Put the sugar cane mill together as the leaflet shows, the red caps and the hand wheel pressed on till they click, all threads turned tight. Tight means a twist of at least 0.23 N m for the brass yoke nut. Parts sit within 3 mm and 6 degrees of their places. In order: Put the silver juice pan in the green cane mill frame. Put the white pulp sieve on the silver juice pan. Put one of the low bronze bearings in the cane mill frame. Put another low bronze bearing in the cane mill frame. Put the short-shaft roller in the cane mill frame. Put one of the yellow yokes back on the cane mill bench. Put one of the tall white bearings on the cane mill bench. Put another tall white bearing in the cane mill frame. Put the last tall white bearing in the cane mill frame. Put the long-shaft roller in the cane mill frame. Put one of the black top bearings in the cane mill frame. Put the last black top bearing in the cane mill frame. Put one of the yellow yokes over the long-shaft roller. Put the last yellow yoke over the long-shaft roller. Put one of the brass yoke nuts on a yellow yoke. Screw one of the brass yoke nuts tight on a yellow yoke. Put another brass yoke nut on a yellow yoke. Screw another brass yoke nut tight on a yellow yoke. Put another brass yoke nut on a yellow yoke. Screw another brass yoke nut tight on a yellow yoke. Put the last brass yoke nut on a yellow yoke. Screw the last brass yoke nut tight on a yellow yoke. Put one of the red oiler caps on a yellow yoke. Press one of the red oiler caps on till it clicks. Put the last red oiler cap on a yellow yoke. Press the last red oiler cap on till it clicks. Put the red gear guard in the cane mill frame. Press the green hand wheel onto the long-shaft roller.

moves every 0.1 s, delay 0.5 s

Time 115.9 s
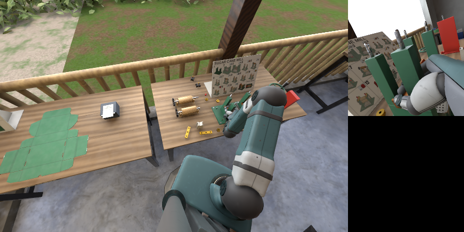C561 R601690374478541588595487530008t517536623i520550621m504567626e585587315 E526561

Rt501514495m500491497
hold
R500500500
hold
hold
hold
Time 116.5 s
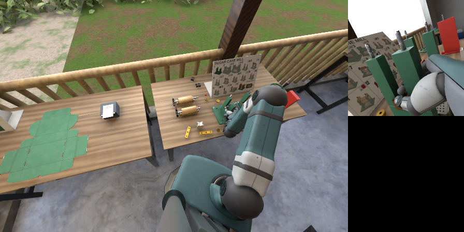C561 R602690374478541588595487530008t515535623i520550621m504565625e585586314 E526561

hold
Rt501511496i500501501m500492498
Rt500501499i501510503m500499499
Rt499488501i501521504m500507500
Rt499482502i501523503m500510500
Rt499482501i500520501m500511500
Rt500490500i500512500m500506500
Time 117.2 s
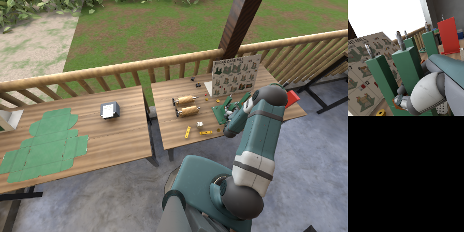C561 R602690374478541588595487530007t516536623i520550621m504566625e585586314 E526561

Rt500497500i500503500m500502500
hold
R501499496m500499500
R504496487500502500500
R506488479499503500500
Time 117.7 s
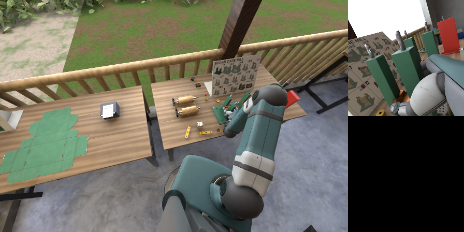C561 R602690374478541588595487530041t515519624i521575625m504576625e585586314 E526561

R506476475498503499500
R502465485496501498500
R495459508490496497500
R489458527486492496500
R485459535485490495500
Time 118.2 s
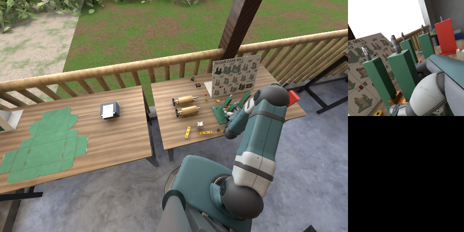C561 R603688370480542589595487528043t515518624i521576625m504576625e586585313 E526561

R484461535485489495500
R482465534485489495500
R479472530485488495500
R477480525485488495500
R476487519486488495500
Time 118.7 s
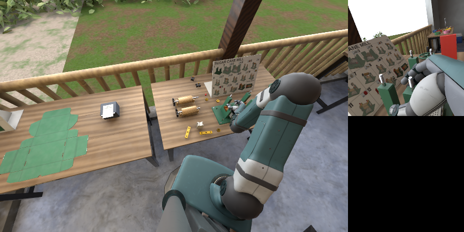C561 R601670372478556580593487535043t515518624i521576625m504576625e581563303 E526561

R475494515486488495500
R473501511486487495500
R472505508487487495500
R472508506487487495500
R472509505487487495500
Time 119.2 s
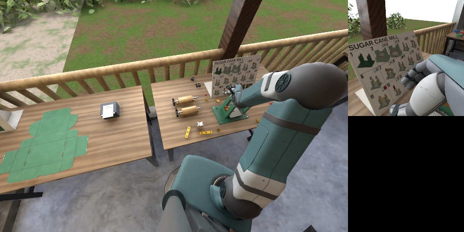C561 R590655387470578555582491557043t515518624i521576625m504576625e569547292 E526561

R472509505488486495500
R471509504488486495500
R471509503488486496500
R471510503488486496500
R472509503489485496500
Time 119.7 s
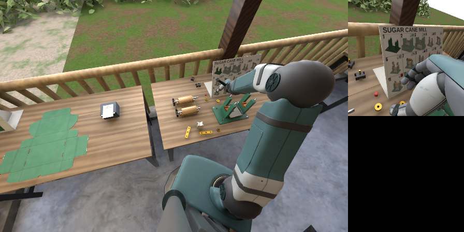C561 R577657391468590529567499574043t515518624i521576625m504576625e564547293 E526561

R472509501489485496500
R472509501489485496500
R471510501489485496500
R472510500489485496500
R472510499489485497500
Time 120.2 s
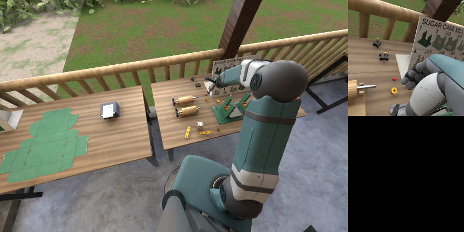C561 R563662392473596500546513588043t515518624i521576625m504576625e559551299 E526561

R472510499489485497500
R472510498489484497500
R472510497489484497500
R472510496490484497500
R473510496490485498500
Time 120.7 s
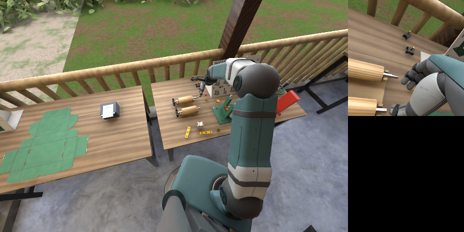C561 R547668391486595471519531593043t515518624i521576625m504576625e553558305 E526561

R474510496490485498500
R478509496491487498500
R484506497493490499500
R490504498496494499500
R496502499
